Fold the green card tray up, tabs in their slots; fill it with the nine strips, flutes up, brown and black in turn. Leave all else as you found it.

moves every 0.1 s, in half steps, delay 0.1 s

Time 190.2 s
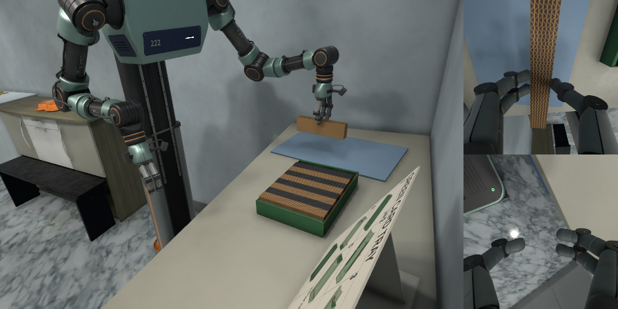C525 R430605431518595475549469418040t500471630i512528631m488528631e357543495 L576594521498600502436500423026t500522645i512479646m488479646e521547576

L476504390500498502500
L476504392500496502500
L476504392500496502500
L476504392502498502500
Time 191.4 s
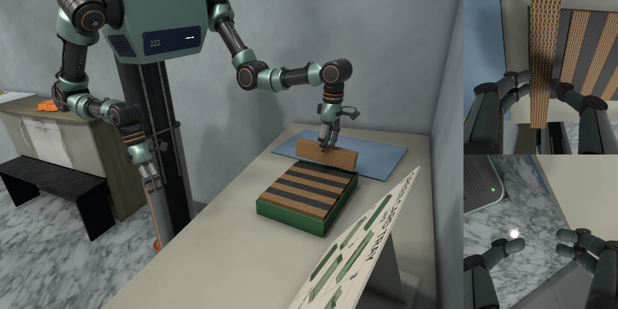C525 R429605431518595475549469418040t500471630i512528631m488528631e357543495 L566597469493600503439499420026t500522645i512479646m488479646e513545522

hold
L503510505493498495500
L505522507490498490500
L500524508492500490500
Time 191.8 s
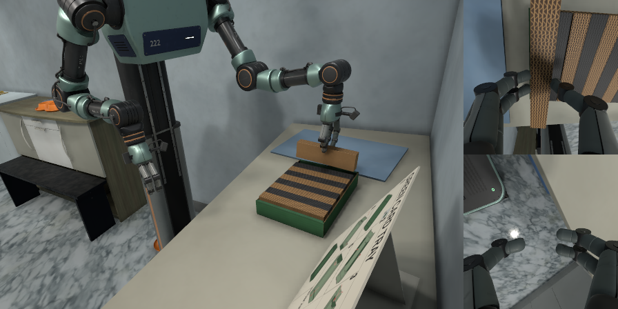C525 R430605431518595475549470418040t500471630i512528631m488528631e357543495 L567599470497600500440498420026t500522645i512479646m488479646e511547525

L498518502497500495500
L495514495500500500500
L496512491503500505500
L500516492505500505500
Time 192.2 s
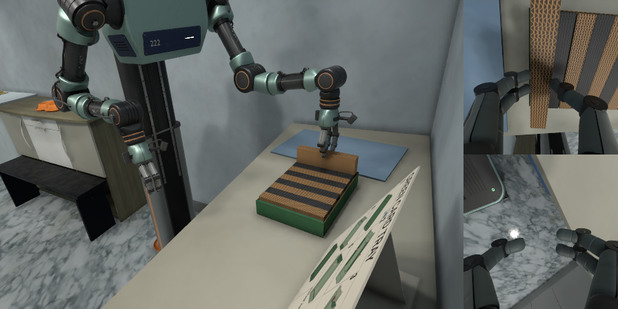C525 R429605431518595475549469418040t500471630i512528631m488528631e357543495 L566603469497600499440498420026t500522645i512479646m488479646e510548524

L503520496503500505500
L500528502498500500500
L495534507495500495500
L493536507495500493500
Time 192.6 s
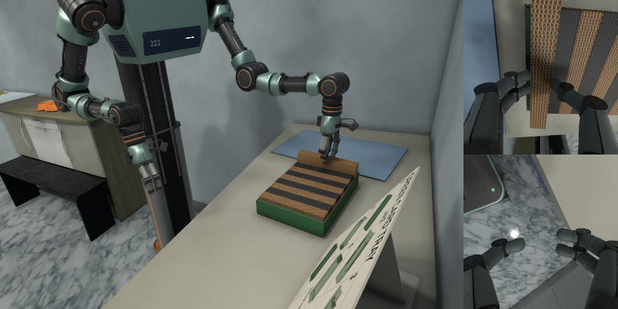C525 R430605431518595475549470418040t500471630i512528631m488528631e357543495 L566609469497600499440498420026t500522645i512479646m488479646e511547524

L496528501t500495499i500505499m500505499
L498518502t500498500i500502500m500502500
L500506500t500501500i500499500m500499500
L500500502t500503500i500498500m500498500
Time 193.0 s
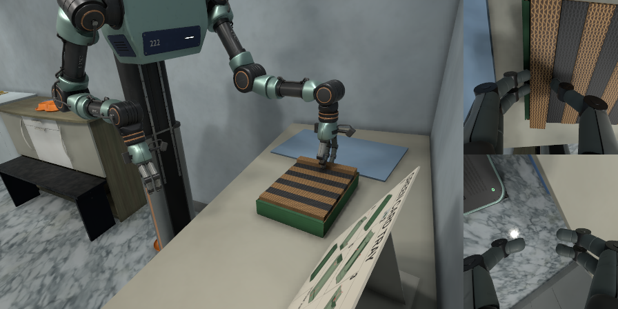C525 R429605431518595475549469418040t500471630i512528631m488528631e357543495 L566613469499600498440498420027t500522645i512478647m488478647e510548525

L500492502t500504500i500497499m500497499
L500478502t500505500i500496499m500496499
L498468502t500506500i500495500m500495500
L497474504t500505501
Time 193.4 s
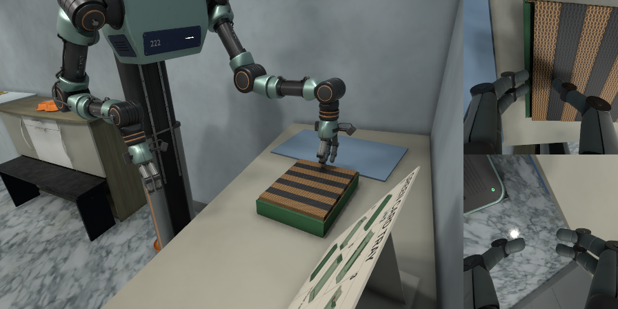C525 R430605431518595475549470418040t500471630i512528631m488528631e357543495 L566609468499600498440498420037t500527645i512474646m488473646e509548525

Li500497501m500497501
hold
hold
L500498500
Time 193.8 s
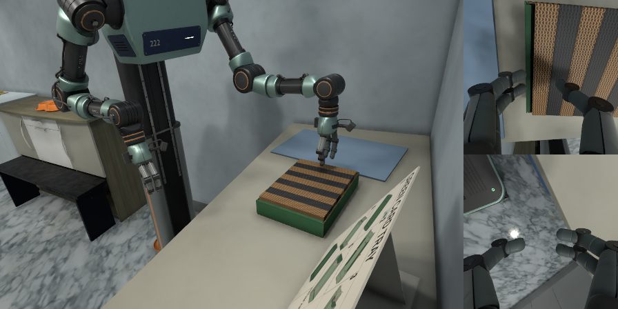C525 R429605431518595475549469418040t500471630i512528631m488528631e357543495 L566608469499600498440498420043t500530646i512471647m488471647e509548525

hold
L497480504t500502500i500498500m500498500
L498452512
L499432524t500508500i500492500m500492500
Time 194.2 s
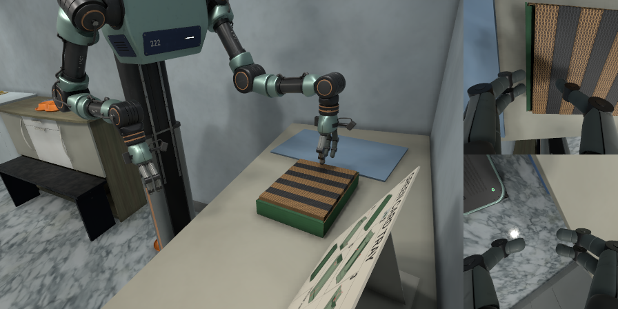C525 R430605431518595475549470418040t500471630i512528631m488528631e357543495 L566604469499600498440498420045t500532646i512470647m488470647e509549525

L500430541i500492500
L499436551t500506500m500493500
L500436555t500509500i500491500m500491500
L498452542
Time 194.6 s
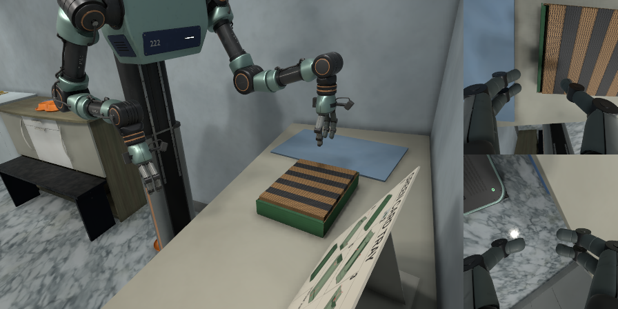C525 R429605431518595475549469418040t500471630i512528631m488528631e357543495 L566590479499600498440498420062t500540646i512461647m488461647e510551532

L500476520
hold
hold
hold
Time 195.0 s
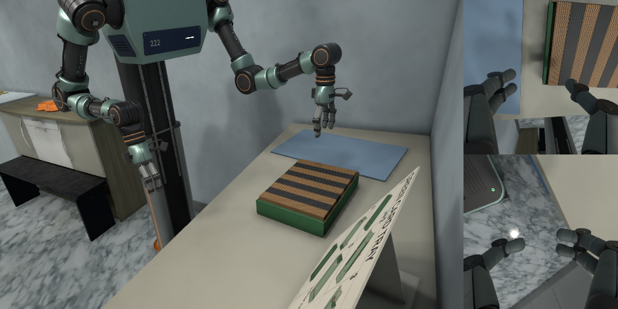C525 R430605431518595475549470418040t500471630i512528631m488528631e357543495 L566587481499600498440498420072t500545646i512456647m488456647e511551534

L498498502
hold
hold
hold
